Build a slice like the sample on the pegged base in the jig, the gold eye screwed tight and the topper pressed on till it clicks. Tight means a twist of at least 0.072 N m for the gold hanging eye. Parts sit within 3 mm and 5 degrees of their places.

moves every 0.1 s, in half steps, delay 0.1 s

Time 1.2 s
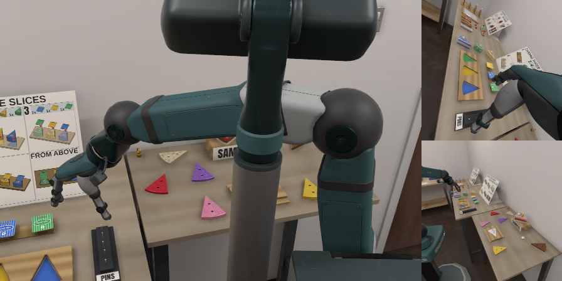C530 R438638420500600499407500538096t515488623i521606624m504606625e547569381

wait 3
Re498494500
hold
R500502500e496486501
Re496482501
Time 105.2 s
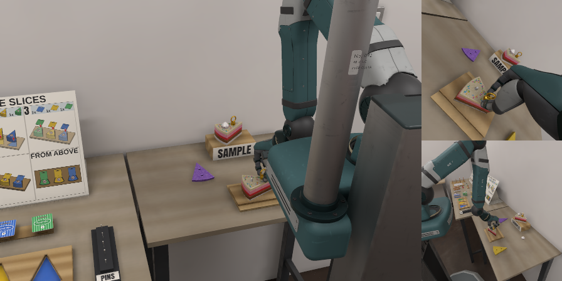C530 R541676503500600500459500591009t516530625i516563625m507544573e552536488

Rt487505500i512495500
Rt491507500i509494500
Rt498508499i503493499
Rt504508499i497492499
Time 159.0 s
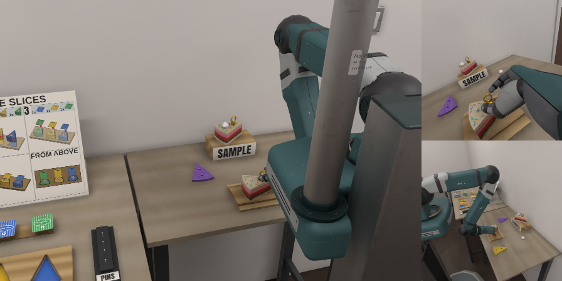C530 R543674502425553540548500588022t513521624i515572625m506544567e553576502

Rt501501500m500500504
Rm500500502
Rm500500502
R500498500
hold
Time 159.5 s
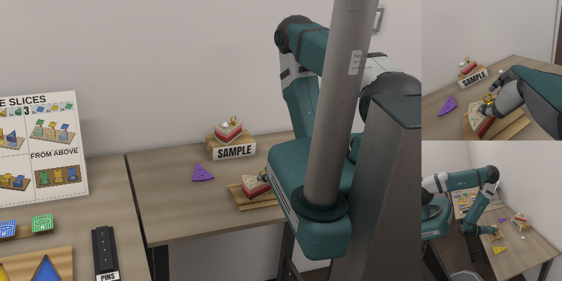C530 R543674502425553540548500588023t515520624i515574626m506543573e553576502

hold
R500496500
R500478500
R501460504500500498500
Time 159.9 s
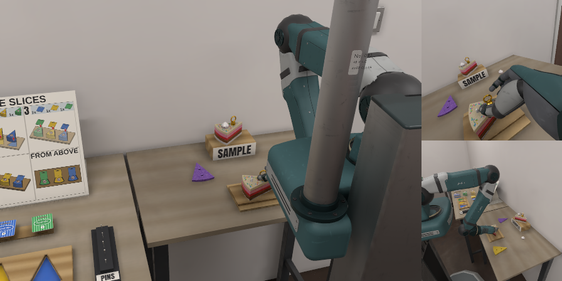C530 R543673502425553540548500588023t515520624i515574626m506543574e553573502

R505458521499498486500
R511466541498496474500
R513476552499494467500
R517484558499492466500
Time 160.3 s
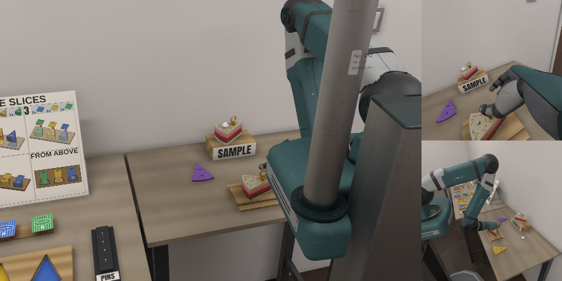C530 R544666507431561539546496589023t515520624i515574626m506543574e556560501

R517488560498490464500
R517490560500488463500
R520492561503488465500
R520494561503486467500
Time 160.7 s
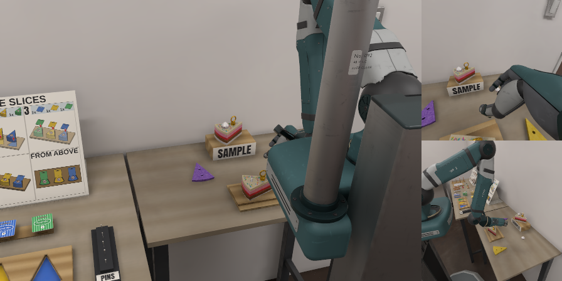C530 R548664520446577534536485592023t515520624i515574626m506543574e563544497

R518498562503486467500
R518502562503484467500
R519510559499484467500
R519518557495484468500
